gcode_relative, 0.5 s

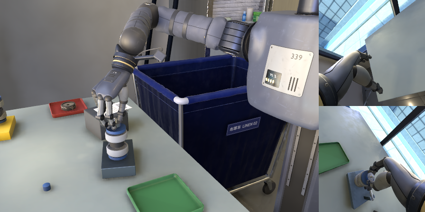R 525 -192 144, 0 0 -100, 91 41 0, 19, tips 13 29 125, 24 62 126, 6 64 125, -10 41 57, -22 41 52. L 466 362 229, 0 0 -100, -100 0 0, 96, tips 15 12 123, 21 -106 124, 4 -106 125, -13 -107 122, -28 -104 102. Base. Camera 764 430 465, -48 -79 -39, -85 52 -1

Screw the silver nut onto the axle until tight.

T1 G91 G1 X0.0 Y0.0 Z0.0 A0.0 B0.1 C-51.9 S4.3
T1 M100 (thumb) 1.0 -0.8 -0.5
T1 M100 (middle) -0.7 -0.7 -1.1
T1 M100 (ring) 0.3 1.7 -0.4
T1 M100 (little) -0.5 1.3 -1.2
